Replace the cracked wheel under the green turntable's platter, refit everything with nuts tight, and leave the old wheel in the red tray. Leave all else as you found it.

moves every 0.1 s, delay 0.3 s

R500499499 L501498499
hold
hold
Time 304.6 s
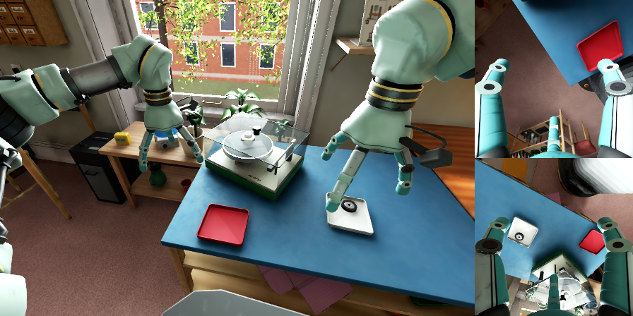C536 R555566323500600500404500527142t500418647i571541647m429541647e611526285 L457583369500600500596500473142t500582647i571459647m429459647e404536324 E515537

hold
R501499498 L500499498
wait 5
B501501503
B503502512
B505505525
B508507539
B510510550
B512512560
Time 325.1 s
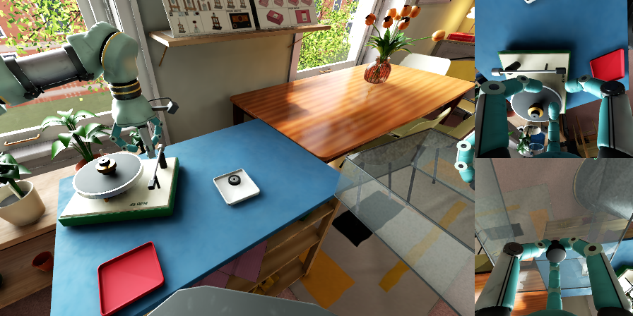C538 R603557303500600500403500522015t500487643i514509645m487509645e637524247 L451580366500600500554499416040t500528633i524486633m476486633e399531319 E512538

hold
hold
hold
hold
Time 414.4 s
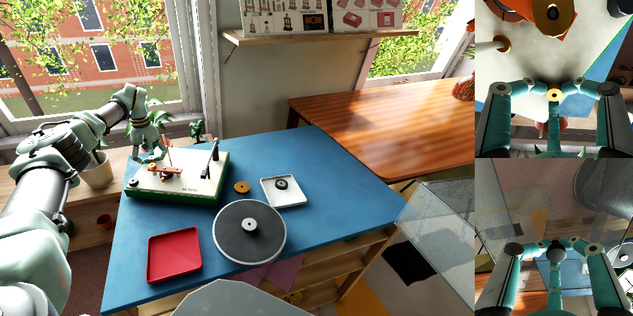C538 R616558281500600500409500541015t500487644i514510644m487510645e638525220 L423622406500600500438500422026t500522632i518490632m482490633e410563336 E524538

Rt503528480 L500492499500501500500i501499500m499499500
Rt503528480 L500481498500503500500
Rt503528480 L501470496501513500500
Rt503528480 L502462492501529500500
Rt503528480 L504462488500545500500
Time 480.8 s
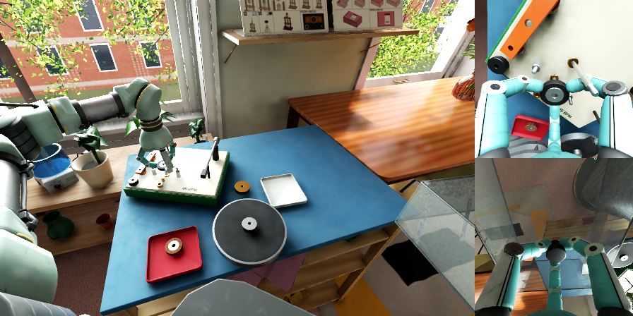C538 R616557281500600500409500541015t500487644i514510644m487510645e638524220 L442612383500600500538500593040t500529632i523487633m475487633e397550328 E524538

Rt503528481 Li495503498m507505497
Rt503528480 Lt500495498i494503497m508505496
Rt503528480
Rt503528481 L499500499i494503498
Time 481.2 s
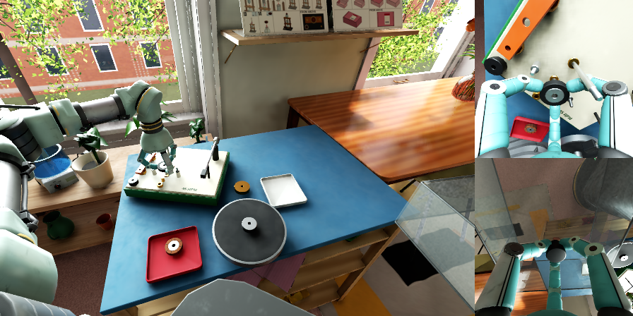C538 R616557281500600500409500541015t500487644i514510644m487510645e638524220 L442613383500600500538500593040t500529632i524488632m475488633e397550328 E524538

Rt503528481 L499494499
Rt503528480 L499488499
Rt503528480 L499481499
Rt503528481 L499476499
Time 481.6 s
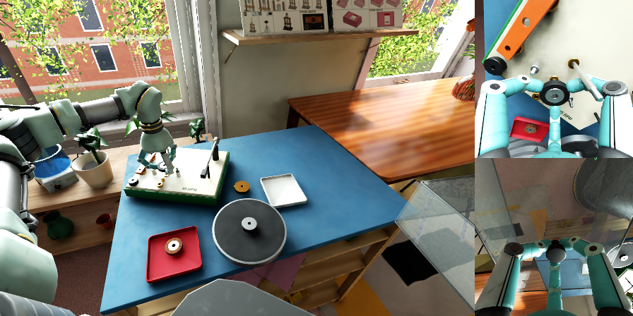C538 R616557281500600500409500541015t500487644i514510644m487510645e638524220 L442613383500600500538500593040t500529631i524488632m475488632e397550328 E524538

Rt503528481 L500474498
Rt503528480 L500473499
Rt503528480 L500476499
Rt503528481 L500479499
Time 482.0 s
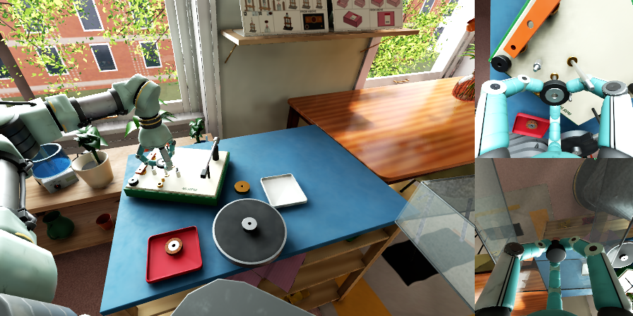C538 R616557281500600500409500541015t500487644i514510644m487510645e638524220 L442607383500600500538500593040t500529632i524488633m475488632e397548328 E524538

Rt503528481 L499485499
Rt503528480
Rt503528480
Rt503528481
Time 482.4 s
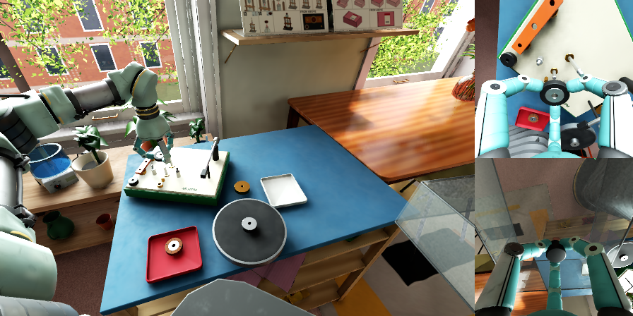C538 R616557281500600500409500541015t500487644i514510644m487510645e638524220 L442601383500600500538500593040t500529632i524488633m475488632e397545328 E524538

Rt503528481
Rt503528480
Rt503528480 L500500499
Rt503528481 L500507499
Rt503528481 L500516499
Rt503528480 L499525499
Rt503528480 L499531500
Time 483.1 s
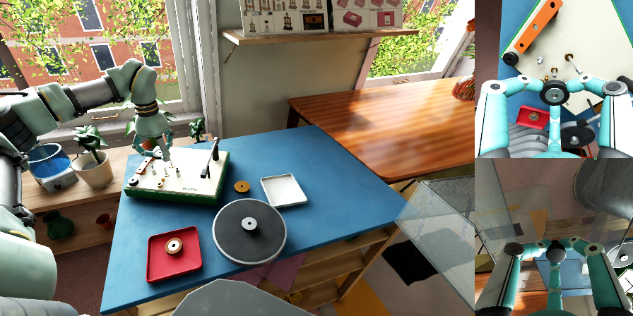C538 R616557281500600500409500541015t500487644i514510644m487510645e638524220 L442600383500600500538500593040t500529632i524488633m475488632e397545328 E524538

Rt503528481 L499528500
Rt503528481 L499522499
Rt503528480 L499514499
Rt503528480 L500509499t500496499i495502498m507503497
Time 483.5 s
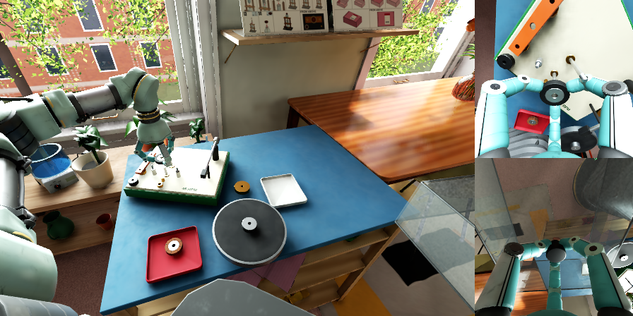C538 R616557281500600500409500541015t500487644i514510644m487510645e638524220 L442608383500600500538500593040t500529632i524488633m475488632e397549328 E524538

Rt503528481 L500505499t500498500i497501499m506502498
Rt503528481
Rt503528480 Lt500497499i496502498
Rt503528480
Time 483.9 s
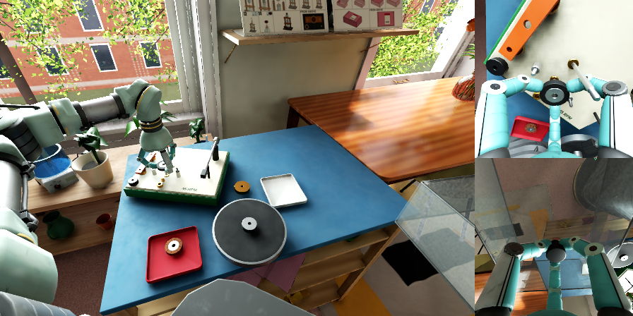C538 R616557281500600500409500541015t500487644i514510644m487510645e638524220 L442612383500600500538500593040t500529632i524488633m475488632e397550328 E524538

Rt503528481
Rt503528481
Rt503528480 L499500499
Rt503528480 L499504499
Rt503528481 L499509499i495502498
Rt503528481 L500514499m506503497
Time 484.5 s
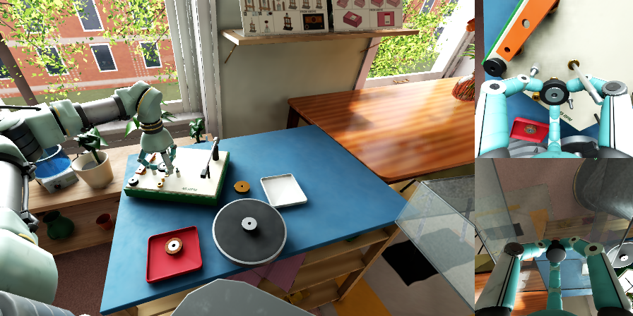C538 R616557281500600500409500541015t500487644i514510644m487510645e638524220 L442613383500600500538500593040t500529632i524487633m476487632e397551328 E524538

Rt503528480 L500516499
Rt503528480 L500515499
Rt503528481 L500512499i494503497
Rt503528481 L499509499t500496499i494505497m507503497
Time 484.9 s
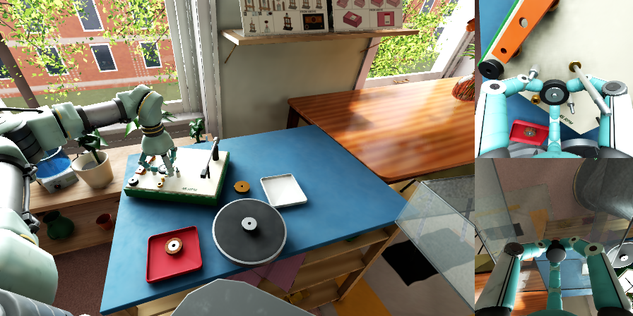C538 R616557281500600500409500541015t500487644i514510644m487510645e638524220 L442616383500600500538500593040t500529632i524487633m476488632e397552328 E524538

Rt503528480 L499505500500500500500t500497499i495504498m505502498
Rt503528480 L499501499t500499499i498501499m502501499
Rt503528481 L499498499t500501500i501500500m499500500
Rt503528481 Lt500502500i502499500m498499500
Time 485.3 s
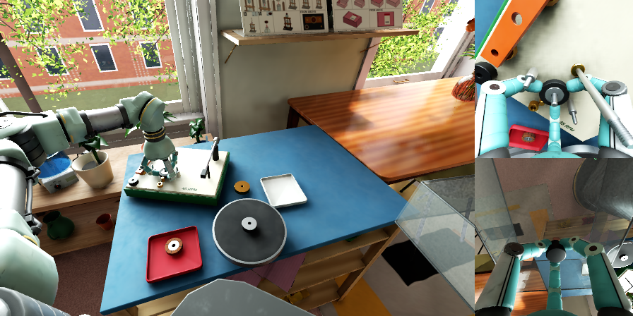C538 R616557281500600500409500541015t500487644i514510644m487510645e638524220 L442620383500600500538500593040t500529632i524486633m476488632e397553329 E524538

Rt503528481 Lt500504501i503499500m497498500
Rt503528480 Lt500504502i503499500m497498501
Rt503528480 Lt500503501i503499500
Rt503528481 Li503499500
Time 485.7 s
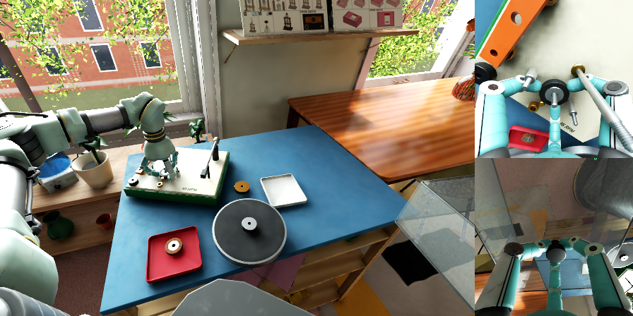C538 R616557281500600500409500541015t500487644i514510644m487510645e638524220 L442620383500600500538500593043t500531632i525485633m474488632e397553328 E524538

Rt503528481 Lt500501500
Rt503528481 L499497499
Rt503528480 L499489499
Rt503528480 L499478499t500500501
Rt503528481 L500461499i501501500
Rt503528481 L500446499t500494499i496503500m504500500
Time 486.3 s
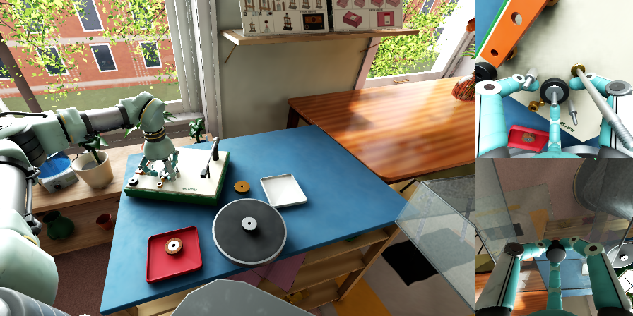C538 R616557281500600500409500541015t500487644i514510644m487510645e638524220 L442620383500600500538500593050t500534634i528483633m472486633e397553328 E524538

Rt503528481 L500436499500499500500t500487499i490506500m510503500
Rt503528480 L500432497500495500500t500494497i492504496m507502496
Rt503528480 L499437493500483500500t500492494i487507492m512507492
Rt503528481 L498447487500468500500t500485492i481511488m519511488
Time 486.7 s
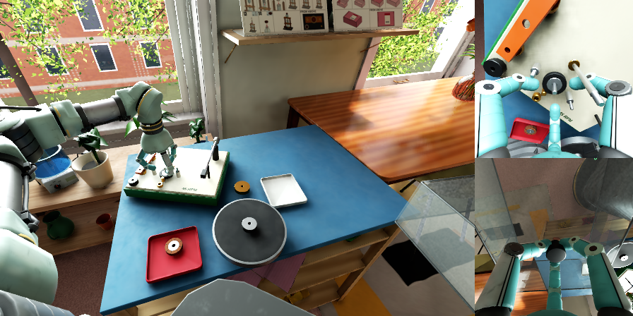C538 R616557281500600500409500541015t500487644i514510644m487510645e638524220 L442611383500600500538500593049t500533634i528484633m472486633e397550328 E524538

Rt503528481 L497468482500454500500t500486494i484509492m516509492
Rt503528481 L496488479499445500500t500503505i506497507m494497507
Rt503528481 L496505478499440500500t500508506i510494508m490493508
Rt503528481 L496516478499439500500t500507505i510494507m490493507
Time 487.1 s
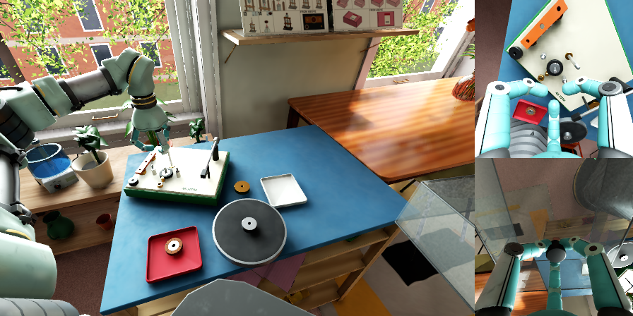C538 R616557281500600500409500541015t500487644i514510644m487510645e638524220 L442591381500600501520499598009t500516627i509495624m491495624e396542327 E524538

Rt503528480 L496530479500441500500e486518490
Rt503528481 L496543480500447500500
Rt503528481 L497553485500460500500
Rt503528481 L498557490500474500500
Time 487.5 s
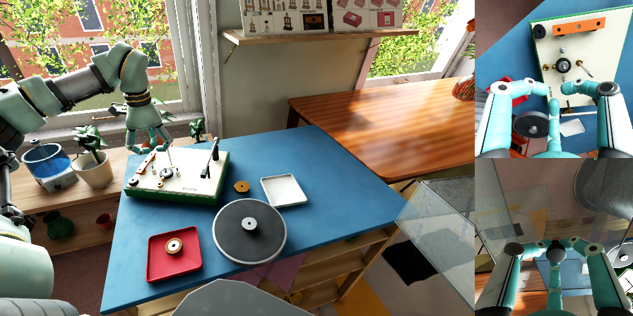C538 R616557281500600500409500541015t500487644i514510644m487510645e638524220 L441591376500600500467500595024t500521632i517491631m483491631e394544325 E524538

Rt503528480 L499549494
Rt503528481 L500538497
Rt503528481 L500522498
Rt503528481 L500511498
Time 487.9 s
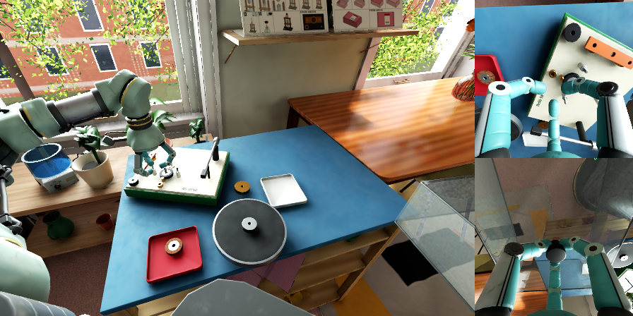C538 R616557281500600500409500541015t500487644i514510644m487510645e638524220 L440605371499600500428500569027t500521632i518490632m481489633e390551322 E524538

Rt503528480
Rt503528481
Rt503528481
Rt503528481
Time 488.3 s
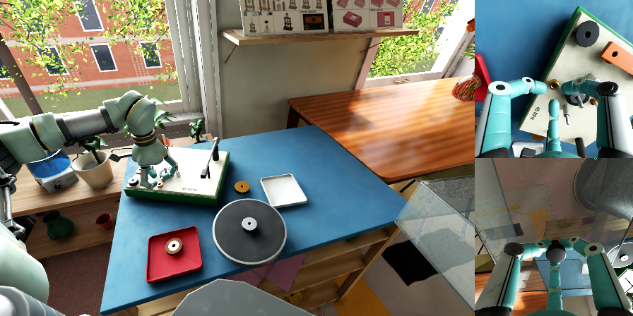C538 R616557281500600500409500541015t500487644i514510644m487510645e638524220 L440615371500600500424500566027t500521632i518490633m481489633e389555321 E524538

Rt503528480 L499500499
Rt503528481 L499505499500499499500
Rt503528481 L499511499500498499500
Rt503528481 L499515499
Rt503528481 L500515499t500495500i496502500m504502500
Rt503528481 L500510499
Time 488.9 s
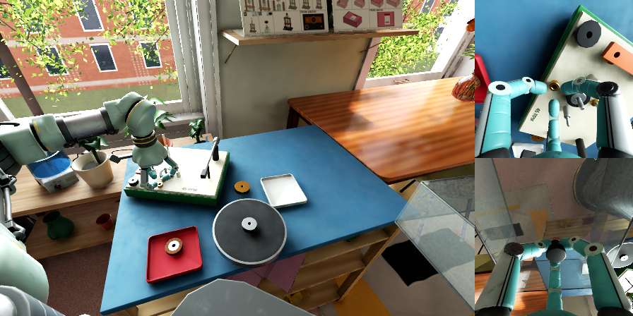C538 R616557281500600500409500541015t500487644i514510644m487510645e638524220 L440616370500600500424500566027t500521632i518490632m481489633e389555321 E524538

Rt503528480 L500506499t500495500i496502500m504503500
Rt503528480 Lt500496500i496502500m504503500
Rt503528481 Lt500496500i496502500m504503500
Rt503528481 Lt500501500i498501500m500500499
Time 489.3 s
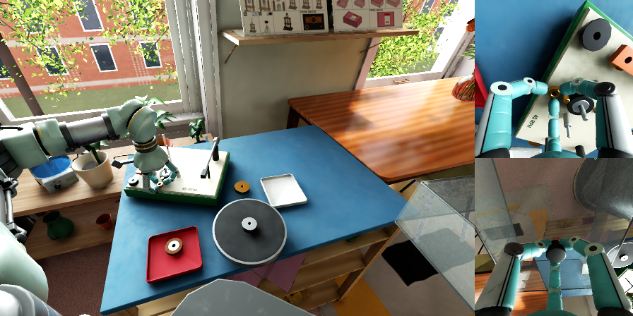C538 R616557281500600500409500541015t500487644i514510644m487510645e638524220 L440621370500600500423501564020t500517633i516491633m484491633e389557321 E524538

Rt503528481 Lt500499498i497502497m504502497
Rt503528480 Lt500496497i494504495m507504495
Rt503528480 Lt500494496i492505494m510505494
Rt503528481 Lm508505495
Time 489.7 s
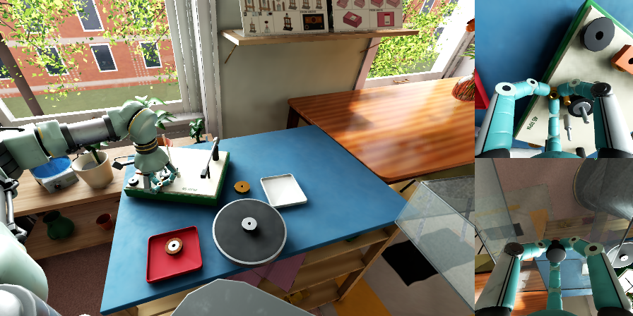C538 R616557281500600500409500541015t500487644i514510644m487510645e638524220 L440621371500600500423501564016t500515633i513492633m486492633e389557321 E524538

Rt503528481
Rt503528481 L500497499
Rt503528480 L500494499
Rt503528480 L500488499
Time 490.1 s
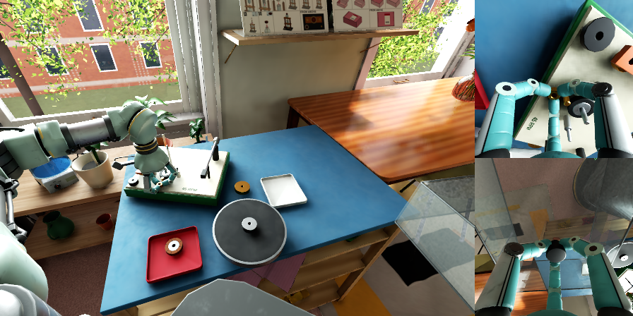C538 R616557281500600500409500541015t500487644i514510644m487510645e638524220 L440622370500600500423501564013t500514632i513493632m487493632e389557321 E524538

Rt503528481 L500476501
Rt503528481 L501465505500502500500
Rt503528481 L503459518500507500500
Rt503528480 L505460531500512500500
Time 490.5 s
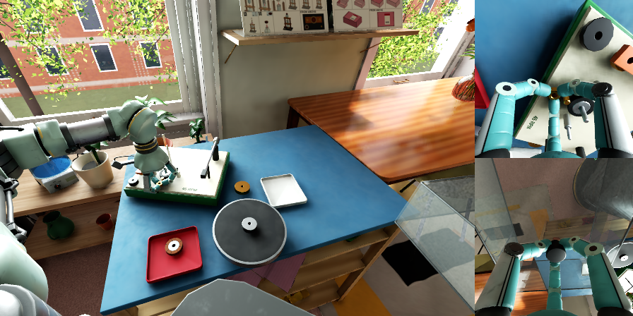C538 R616557281500600500409500541015t500487644i514510644m487510645e638524220 L440621371500600500423501564013t500514632i512494632m487493632e389557321 E524538

Rt503528480 L505470535500513500500
Rt503528481 L504481532501512500500
Rt503528481 L502491520501508501500
Rt503528481
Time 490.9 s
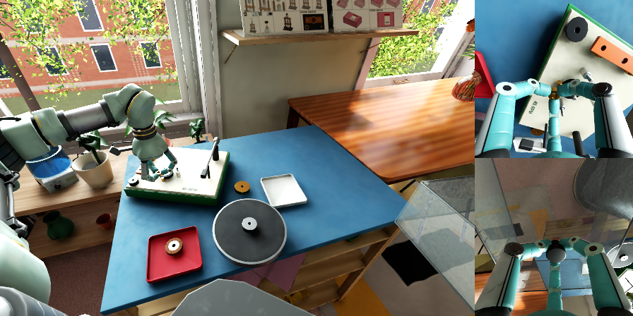C538 R616557281500600500409500541015t500487644i514510644m487510645e638524220 L441610375501600500427501568013t500514632i512494632m487493632e392553324 E524538

Rt503528480 L500498503
Rt503528480
Rt503528481 L500498500
Rt503528481
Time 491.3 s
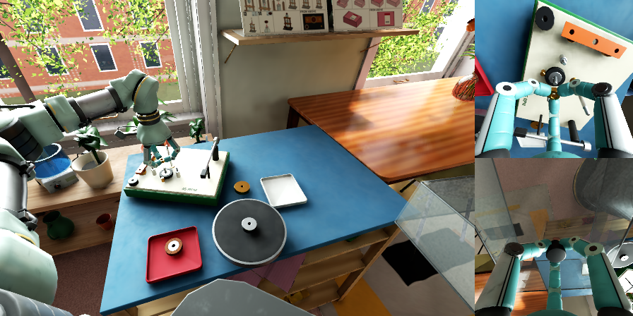C538 R616557281500600500409500541015t500487644i514510644m487510645e638524220 L442606383500600500434500575013t500514632i512494632m487493632e397551328 E524538

Rt503528480 L500500499
Rt503528480 L500507499
Rt503528481 L500515499
Rt503528481 L500518499
Rt503528480 L500517499
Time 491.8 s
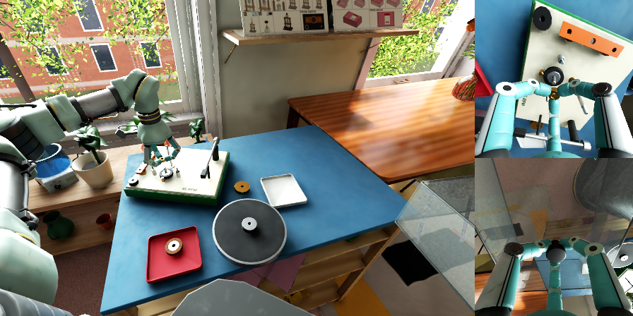C538 R616557281500600500409500541015t500487644i514510644m487510645e638524220 L442606383500600500435500576013t500514632i512494632m487493632e397551328 E524538

Rt503528480 L500513499500500499500
Rt503528480 L500510499i493503496m508506495
Rt503528481
Rt503528481
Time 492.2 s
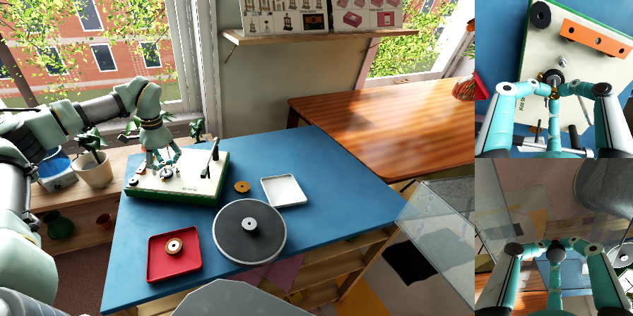C538 R616557281500600500409500541015t500487644i514510644m487510645e638524220 L442611383500600500435500576013t500514632i512494632m487493632e397553328 E524538

Rt503528480
Rt503528480
Rt503528480 L500500499
Rt503528481i454475438
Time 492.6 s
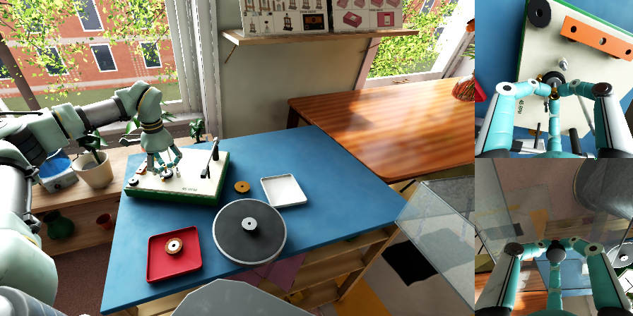C538 R616557281500600500409500541015t500487644i514510644m487510645e638524220 L442613384500600500435500576013t500514632i512494632m487493632e397554328 E524538

Rt503528481 L500500499
Rt503528481 L500504499
Rt503528480 L500509499
Rt503528480 L500512499
Rt503528480 L500512499
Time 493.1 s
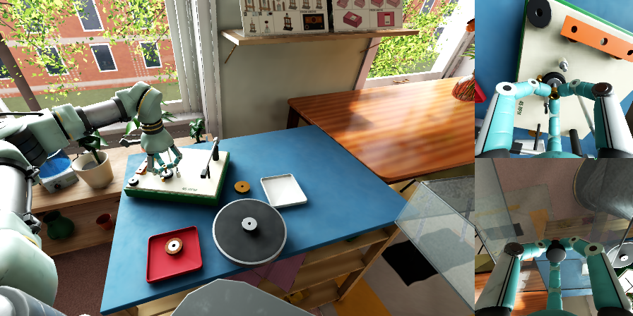C538 R616557281500600500409500541015t500487644i514510644m487510645e638524220 L442614383500600500435500576013t500514632i512494632m487493632e397554328 E524538

Rt503528480 L500509499
Rt503528481 Lt500496498i494502497m506504496
Rt503528480 Lt500499499i498501499m502502499
Rt503528480 L500499499t500501500i501500500m499500500
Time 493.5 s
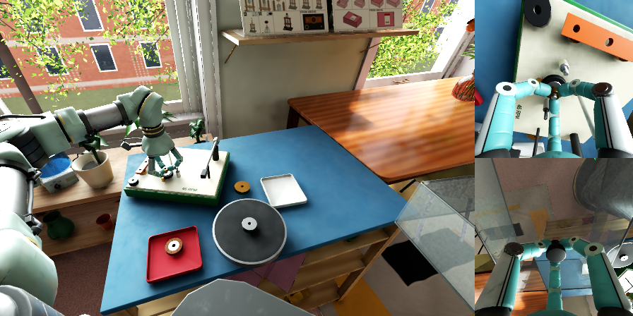C538 R616557281500600500409500541015t500487644i514510644m487510645e638524220 L442618383500600500435500576013t500514632i512494632m487493632e397556328 E524538

Rt503528480 Lt500502500i502499500m498499500
Rt503528480 Lt500503500i503498500m497498500
Rt503528480 Lt500504500i503498500m497498500
Rt503528480
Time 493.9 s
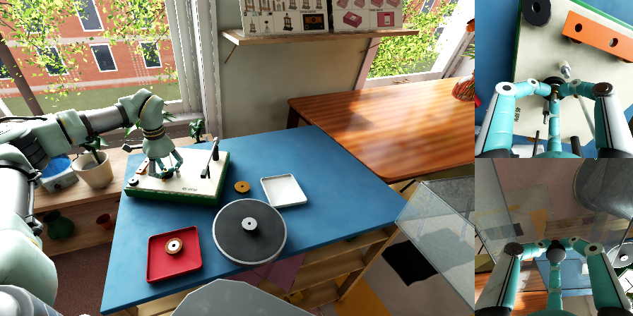C538 R616557281500600500409500541015t500487644i514510644m487510645e638524220 L442618383501600500435500576015t500515632i513494632m486493632e397556328 E524538

Rt503528480 L499498499
Rt503528480 Li501499500
Rt503528480 L499497499t500503500i503498500m497498500
Rt503528480 L499489499t500509500i508495500m492495500
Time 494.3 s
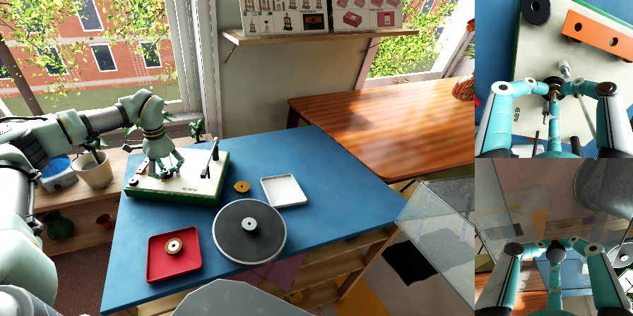C538 R616557281500600500409500541015t500487644i514510644m487510645e638524220 L442618383500600500435500576022t500519632i516492632m483491632e397556328 E524538

Rt503528480 L499479500500501500500i508495500m492495500
Rt503528480 L494464502500503500500
Rt503528480 L487455506500506500500
Rt503528480 L474456513500510500500
